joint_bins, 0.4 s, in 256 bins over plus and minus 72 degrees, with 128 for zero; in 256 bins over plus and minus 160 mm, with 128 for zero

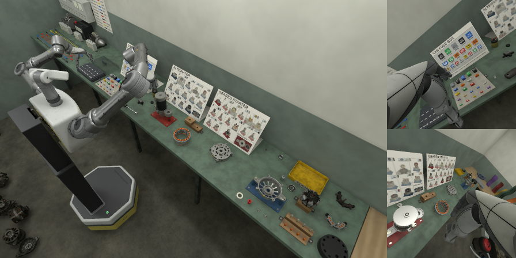R joints 128 60 -105 97 -77 106 -60, 538 -209 368, -8 4 -100, 33 -94 -7, 9, tips 17 33 123, 18 69 123, 7 47 80, -11 44 71. L joints -10 85 43 138 87 -89 42, 432 457 305, 0 0 -100, -100 0 0, 104, tips 9 10 133, 25 -112 135, 6 -113 135, -11 -113 131. Torso joints 702. Base. Camera -96 -1156 1254, 49 44 -76, 68 -73 2

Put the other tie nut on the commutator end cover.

108 142 165 143 106 124 90 21 128 128 128 128 128 128 128 128 128 128 128 128 128 128 128 128 128 128 128 255 128 128 128 128 128 128 128 128 128 128 128 128 127 128 128 128
